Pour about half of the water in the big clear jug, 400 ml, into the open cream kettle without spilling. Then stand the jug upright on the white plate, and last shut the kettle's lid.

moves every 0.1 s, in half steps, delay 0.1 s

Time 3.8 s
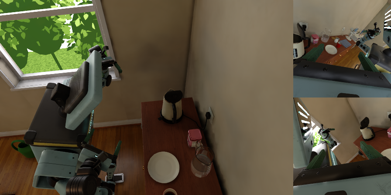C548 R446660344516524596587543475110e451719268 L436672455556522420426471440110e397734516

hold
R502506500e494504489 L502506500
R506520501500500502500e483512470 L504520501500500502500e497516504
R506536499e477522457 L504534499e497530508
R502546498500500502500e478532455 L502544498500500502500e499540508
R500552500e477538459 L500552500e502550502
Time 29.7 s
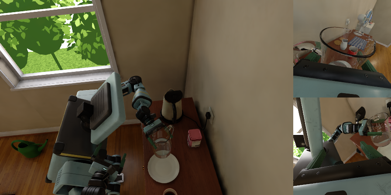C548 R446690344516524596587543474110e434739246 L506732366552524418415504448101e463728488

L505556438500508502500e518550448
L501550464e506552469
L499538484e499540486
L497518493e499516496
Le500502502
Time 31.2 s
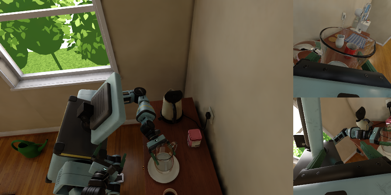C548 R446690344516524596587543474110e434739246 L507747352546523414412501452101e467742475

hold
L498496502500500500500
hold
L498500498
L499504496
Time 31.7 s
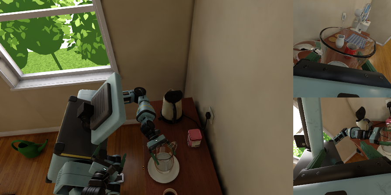C548 R446690344516524596586543475110e434739245 L507747352546522414412501452101e467742476

L497506495
L497504495e495524493
L499504496e495526493
L499506496e497516495
L499506496498500498500e499510496
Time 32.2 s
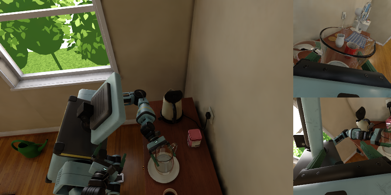C548 R446690344516524596587543474110e434739246 L507750351546523414412501452101e466747474

L496504497e498510498
L498508502e496516499
L498512502e494518499
L500496500502500500500e500498500
Le504488501
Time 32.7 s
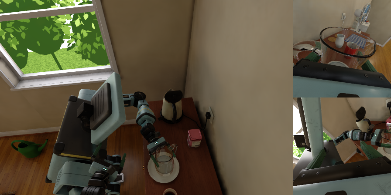C548 R446690344516524596587543474110e434739245 L507751350547520414412501452101e465751473

hold
hold
hold
hold
L498500500502500500510
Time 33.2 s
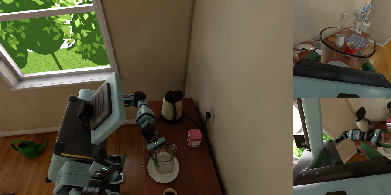C548 R446690344516524596587543475110e434739246 L507751350547520414412501452101e465751473

L498508500
L500510502
L501510504
L495500515
L487494528e494484531
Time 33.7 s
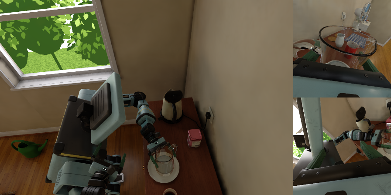C548 R446690344516524596587543474110e434739246 L507752351547521414412501452110e465751473

L478490543e488484545
L472486552
L470474551
L475456546
L483430536504500503500
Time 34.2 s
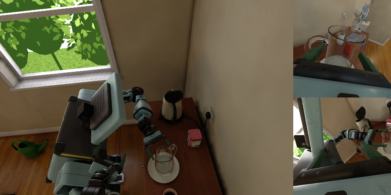C548 R446690344516524596587543475110e434739245 L501748362547521414412501452110e461748485

L489416528507500505500e503406529
L495430538517500509500e496380534
L500456555526500513500
L507472562532498514500
L513476559534498512500
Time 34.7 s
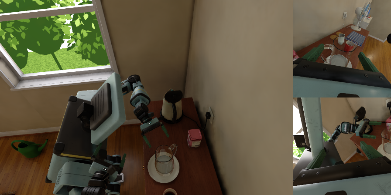C548 R446690344516524596587543475110e434739245 L499731374545534418412501452110e459723494

L516482556534498512500
L518484554535498510500
L518484554535498509500
L520484555535498509500e492450490
L520484555537498509500e494454489
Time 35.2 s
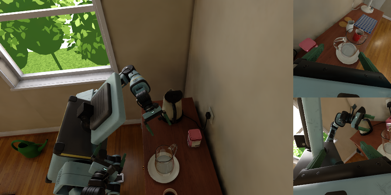C548 R446690344516524596587543475110e434739245 L504726389543563435413509452110e454706497

L522484555537500507500e499462484
L522486555536500505500
L524486555536500503500
L525484553536500501500
L525482553537500499500
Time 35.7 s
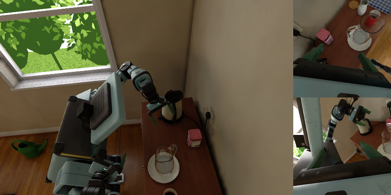C548 R446690344516524596587543474110e434739246 L510722405539583460412520456110e453695493

L522482555537500499500
L524482555535502498500
L524482555535502496500
L524482555537502497500
L523480553537504497500e496472479
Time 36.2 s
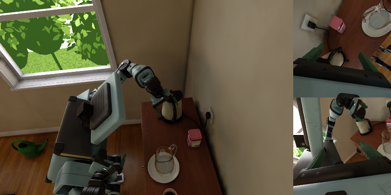C548 R446690344516524596587543474110e434739246 L517717420540591489412535467110e453688488

L523480553535504496500e493474482
L523480551534504494500e494480487
L522482547532506494500e496484491
L518486536523504494500
L512492523515502497500
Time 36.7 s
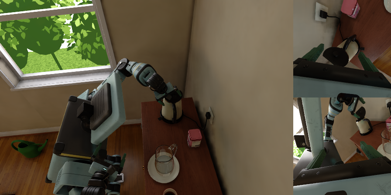C548 R446690344516524596587543474110e434739245 L523712434545588517413547485110e452682484

L506496511508502499500
hold
hold
hold
hold
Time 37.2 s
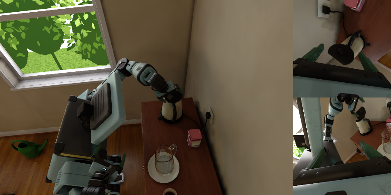C548 R446690344516524596587543474110e434739245 L525711437546586522413549489110e452681483

hold
hold
hold
L503508505500500500460
L508514514500500500460
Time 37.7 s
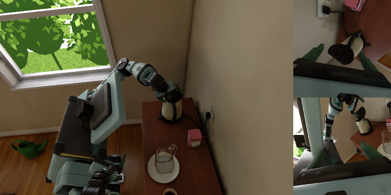C548 R446690344516524596587543475110e434739245 L525711437546586522413549489110e452681483

L509518520500500500460
L508520522500500498460
L508522522500498500470
L509520520
L509518520
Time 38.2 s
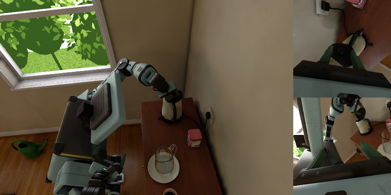C548 R446690344516524596587543474110e434739245 L527715442546586523414549489047e452684487

L507514518
L504508509
L502504502
hold
hold
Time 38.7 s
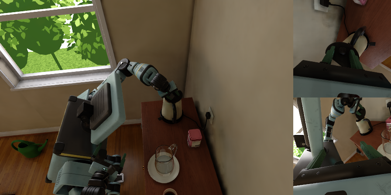C548 R446690344516524596587543474110e434739245 L528718445546586523414549489046e452686489

L500500500500500500473
hold
hold
hold
hold
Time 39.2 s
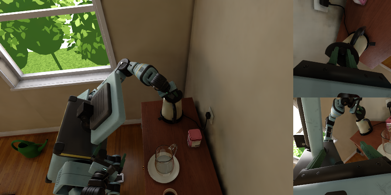C548 R446690344516524596587543474110e434739245 L528719445546586523413549489023e452686489

hold
L501498506496496499500
L499498516492492501500
L499500528485486503500
L497504538480480507500
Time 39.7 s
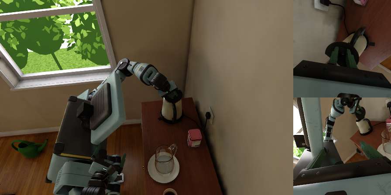C548 R446690344516524596587543475110e434739245 L528719446545587521414548485023e451687490

L498508542478478510500
L498514542477478512500
L499520540477480514500
L499526540477482516500
L497532536476486520500
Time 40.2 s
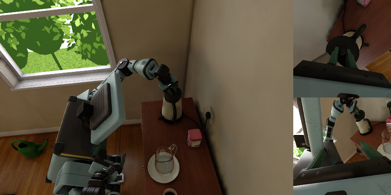C548 R446690344516524596587543474110e434739245 L527721457532594510415533459023e449691496

L498534532476488522500
L500534524478492520500
L501534518480494519500
L501528514485498514500
L502520509490500508500
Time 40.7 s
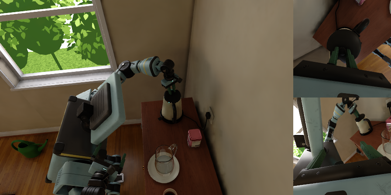C548 R446690344516524596587543474110e434739245 L527730464513599491416506446023e451698498

L501510504495500503500
hold
hold
L504500503502498500540
L504500503502498500540
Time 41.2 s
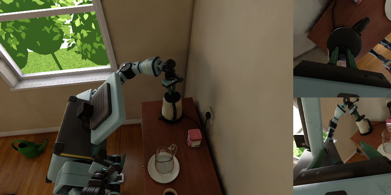C548 R446690344516524596587543474110e434739245 L526733465509599485416499446023e451700498

L500500500500500500535
hold
hold
hold
hold
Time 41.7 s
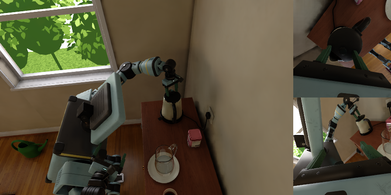C548 R446690344516524596587543474110e434739245 L527733466509599486416499446066e451700498

hold
L500498500
L498486502
L493472503e494482497
L478456500e485474503
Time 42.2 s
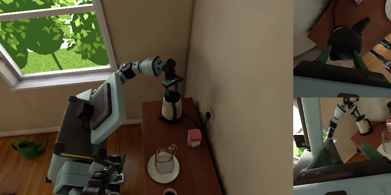C548 R446690344516524596587543474110e434739245 L527731466509599486416499446066e451700498

L458446496
L435450490
L419462485
L415470484
L424474484
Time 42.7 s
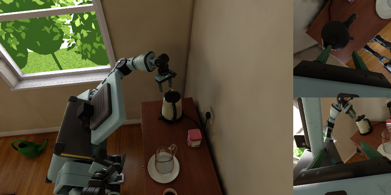C548 R446690344516524596587543475110e434739245 L513720464509599486416500446066e443694503

L441480487
L463488491
L483494495
hold
hold
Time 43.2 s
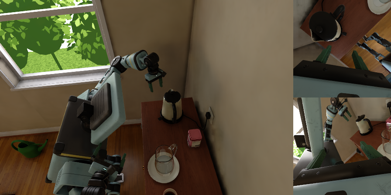C548 R446690344516524596587543475110e434739245 L500715461509599486416500445066e437694509

hold
hold
hold
hold
hold
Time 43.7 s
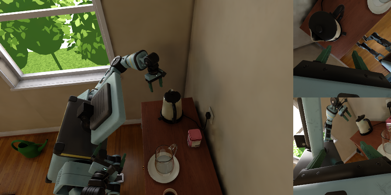C548 R446690344516524596587543475110e434739245 L500715461509599486416500445066e437694509

hold
hold
hold
hold
hold
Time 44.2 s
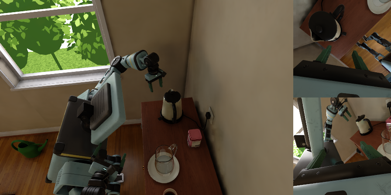C548 R446690344516524596587543474110e434739245 L500715461509599486416500446066e437694509

hold
hold
hold
hold
hold
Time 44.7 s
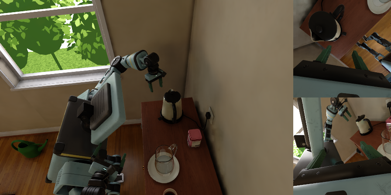C548 R446690344516524596587543474110e434739245 L500715461509599486416500446066e437694509

done
